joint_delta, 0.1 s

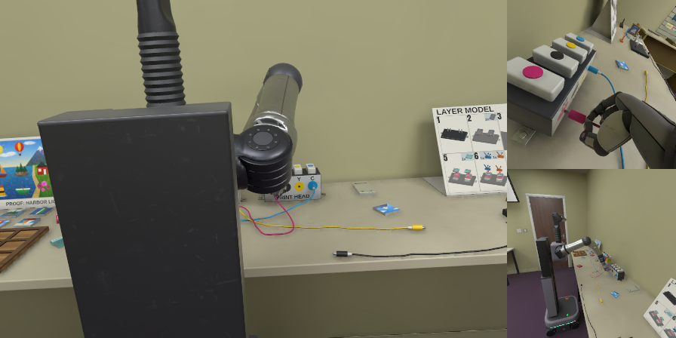R joints 120 14 24 88 97 58 -9, 574 -195 41, 40 8 -91, -18 -97 -17, 0, tips 14 31 90, 16 44 92, 5 38 52, -9 36 47. Torso joints 729. Base. Camera -618 -148 490, 96 1 -29, -1 -100 -6

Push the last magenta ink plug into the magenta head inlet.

R491497504481505502488500t502509496i502490494m500500500r500500500
